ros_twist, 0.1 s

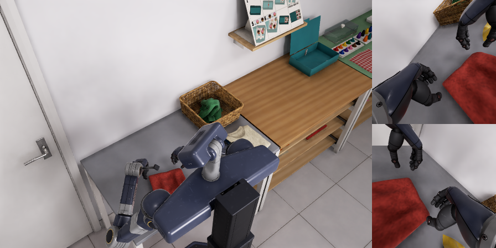R 409 -113 876, 0 11 -99, 96 27 3, 33, tips 15 23 124, 21 71 125, 4 71 126, -13 72 122, -28 74 109. L 461 61 879, -3 -11 -99, -83 56 -3, 34, tips 15 -23 125, 21 -71 125, 4 -71 125, -12 -72 122, -28 -73 109. Base. Camera -525 524 2389, 55 -41 -73, -60 -80 0

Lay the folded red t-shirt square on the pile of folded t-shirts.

right_twist: {linear: {x: 0.002, y: 0.012, z: -0.037}, angular: {x: 0.02, y: 0.02, z: -0.58}}
right_gripper: {position: 0.033}
right_thumb: {thumb_x: 0.000, thumb_y: 0.000, thumb_z: 0.000}
right_index: {index_x: 0.000, index_y: 0.000, index_z: 0.000}
right_middle: {middle_x: 0.000, middle_y: 0.000, middle_z: 0.000}
right_ring: {ring_x: 0.000, ring_y: 0.000, ring_z: 0.000}
right_little: {little_x: 0.000, little_y: 0.000, little_z: 0.000}
left_twist: {linear: {x: -0.016, y: -0.074, z: -0.036}, angular: {x: 0.00, y: 0.00, z: 0.00}}
left_gripper: {position: 0.034}
left_thumb: {thumb_x: 0.000, thumb_y: 0.000, thumb_z: 0.000}
left_index: {index_x: 0.000, index_y: 0.000, index_z: 0.000}
left_middle: {middle_x: 0.000, middle_y: 0.000, middle_z: 0.000}
left_ring: {ring_x: 0.000, ring_y: 0.000, ring_z: 0.000}
left_little: {little_x: 0.000, little_y: 0.000, little_z: 0.000}
cmd_vel: {linear: {x: 0.000, y: 0.000}, angular: {z: 0.00}}
